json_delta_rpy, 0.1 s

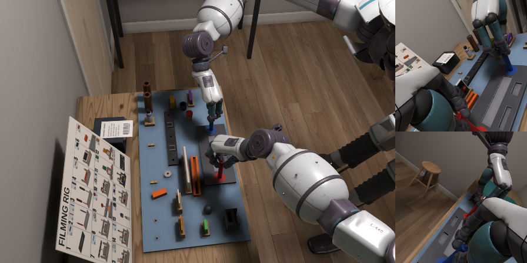R 647 -112 114, -2 7 -100, -12 99 7, 4, tips 21 45 152, 34 69 154, 9 70 155. L 645 102 117, 7 -3 -100, -82 57 -8, 3, tips 22 -45 153, 34 -68 154, 9 -70 155. Base. Camera 828 760 1167, -9 -60 -79, -99 13 1

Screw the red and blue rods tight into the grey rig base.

{"right": {"rotation": {"roll": 0.1, "pitch": 0.1, "yaw": -5.8}, "grip": 0.00}, "left": {"position": {"x": 0.5, "y": 0.3, "z": 0.1}, "rotation": {"roll": -0.2, "pitch": 0.0, "yaw": -5.9}, "grip": 0.00}}
